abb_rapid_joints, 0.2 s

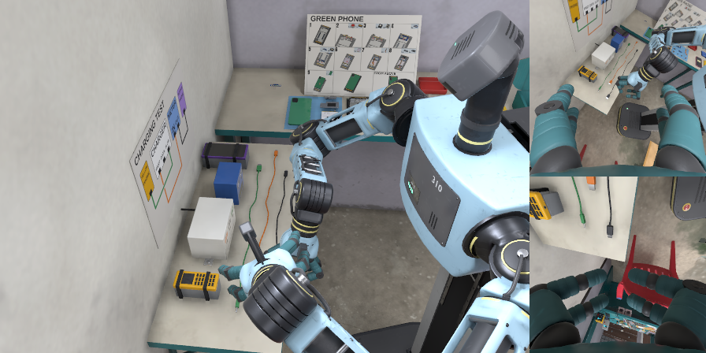R joints 46 30 -63 125 43 -90 -91, 406 -6 150, 33 28 -90, -93 24 -27, 23, tips 19 -20 109, 19 19 109, -19 19 109, -19 -19 109. L joints 70 42 -31 93 -69 99 -111, 475 133 427, -3 -75 -66, -96 -15 22, 112, tips 19 66 131, 19 -66 131, -19 -66 131, -19 66 131. Torso joints 780. Base. Camera 535 600 1077, -11 -71 -69, -98 19 -5
T_ROB_R: MoveAbsJ [46.1,30.1,-63.5,125.4,42.6,-90.4,-90.9], vmax, fine, tool0;
T_ROB_R: g_MoveTo 22.7;
T_ROB_R: Set_thumb [18.6,-19.7,108.8];
T_ROB_R: Set_index [18.6,19.2,109.2];
T_ROB_R: Set_middle [-18.6,19.2,109.2];
T_ROB_R: Set_ring [-18.6,-19.3,109.2];
T_ROB_L: MoveAbsJ [70.0,41.5,-31.3,92.6,-68.7,99.2,-110.6], vmax, fine, tool0;
T_ROB_L: g_MoveTo 111.7;
T_ROB_L: Set_thumb [18.6,66.1,131.1];
T_ROB_L: Set_index [18.6,-66.1,131.0];
T_ROB_L: Set_middle [-18.6,-66.1,131.0];
T_ROB_L: Set_ring [-18.6,66.1,131.0];
Set_torso [780.1];
Set_base [0.0,0.0,0.0];

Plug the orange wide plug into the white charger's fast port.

T_ROB_R: MoveAbsJ [48.6,29.1,-68.7,125.1,41.4,-89.9,-97.8], vmax, fine, tool0;
T_ROB_R: g_MoveTo 23.1;
T_ROB_R: Set_thumb [18.6,-20.1,109.6];
T_ROB_R: Set_index [18.6,19.4,109.3];
T_ROB_R: Set_middle [-18.6,19.4,109.3];
T_ROB_R: Set_ring [-18.6,-19.4,109.3];
T_ROB_L: MoveAbsJ [70.0,41.5,-31.3,92.6,-68.7,99.1,-110.6], vmax, fine, tool0;
T_ROB_L: Set_ring [-18.6,66.2,131.0];
